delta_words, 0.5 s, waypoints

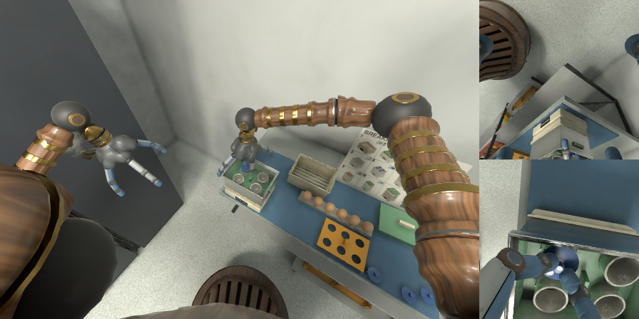R 33 709 507, 3 100 0, 39 -1 -92, 8, tips 0 -14 178, 137 0 164, 0 14 178, -134 0 166. L -377 596 404, 27 96 3, -76 20 62, 195, tips 0 110 179, 110 0 179, 0 -110 179, -110 0 179. Base. Camera 1691, 0 79 61, 100 0 0

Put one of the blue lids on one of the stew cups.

R right 0 open 5t500497500i500500500m500503500r499500500 L right 0 B500500500
